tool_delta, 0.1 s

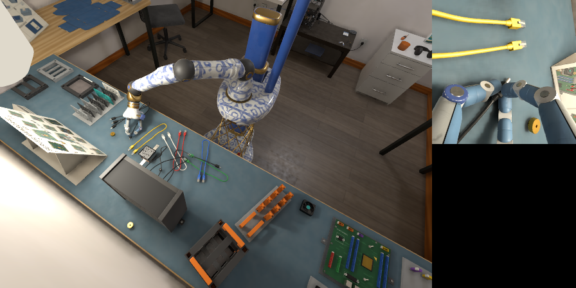R -408 936 616, -13 69 -71, -92 -36 -18, 4, tips 0 -12 145, 4 2 142, -11 8 146. Base. Camera 953, 6 85 52, 100 -7 0

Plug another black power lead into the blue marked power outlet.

R501500501500500500496t500504498i501500500m503492497 B500500500
